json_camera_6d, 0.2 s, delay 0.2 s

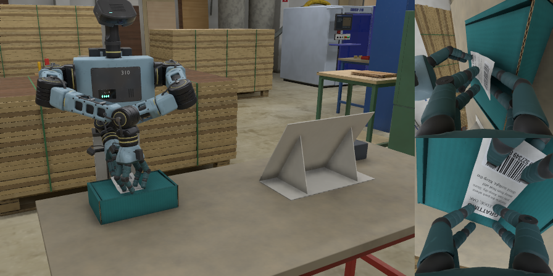R -234 152 1233, 7 98 21, 60 -21 77, 29, tips 19 -23 131, 19 23 131, -19 23 131, -19 -23 131. L -287 121 1309, 39 75 -53, -27 65 71, 16, tips 18 17 131, 19 -15 131, -19 -14 130, -19 16 131. Base. Camera 1388, 0 -96 -28
{"right": {"position": [-0.234, 0.152, 1.233], "rotation": [-0.799, -0.070, 0.598, 0.598, -0.207, 0.774], "gripper": 0.029, "thumb": [0.019, -0.023, 0.131], "index": [0.019, 0.023, 0.131], "middle": [-0.019, 0.023, 0.131], "ring": [-0.019, -0.023, 0.131]}, "left": {"position": [-0.287, 0.121, 1.309], "rotation": [-0.881, 0.136, -0.453, -0.267, 0.647, 0.714], "gripper": 0.016, "thumb": [0.018, 0.017, 0.131], "index": [0.019, -0.015, 0.131], "middle": [-0.019, -0.014, 0.130], "ring": [-0.019, 0.016, 0.131]}, "base": [0.000, 0.000, 0.000]}

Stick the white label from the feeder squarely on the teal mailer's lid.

{"right": {"position": [-0.233, 0.159, 1.235], "rotation": [-0.797, -0.064, 0.601, 0.600, -0.210, 0.772], "gripper": 0.033, "thumb": [0.019, -0.022, 0.131], "index": [0.019, 0.028, 0.132], "middle": [-0.019, 0.024, 0.131], "ring": [-0.019, -0.024, 0.131]}, "left": {"position": [-0.292, 0.119, 1.317], "rotation": [-0.882, 0.135, -0.452, -0.268, 0.646, 0.715], "gripper": 0.016, "thumb": [0.018, 0.016, 0.131], "index": [0.019, -0.015, 0.131], "middle": [-0.019, -0.015, 0.131], "ring": [-0.019, 0.016, 0.131]}, "base": [0.000, 0.000, 0.000]}
